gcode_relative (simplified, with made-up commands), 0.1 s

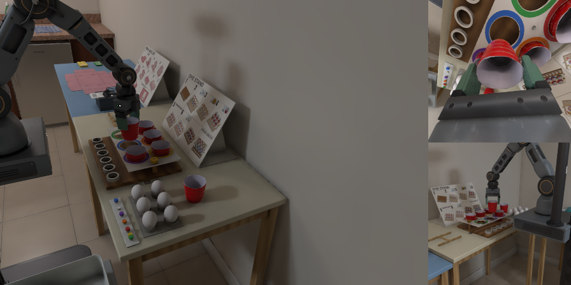R 467 28 174, 0 -1 -100, 73 69 0, 74. Base. Camera 220 -1051 705, 44 75 -49, 88 -48 6

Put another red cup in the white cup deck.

G91 G1 X-0.4 Y4.6 Z-10.0 A0.0 B-0.2 C0.6 S71.2
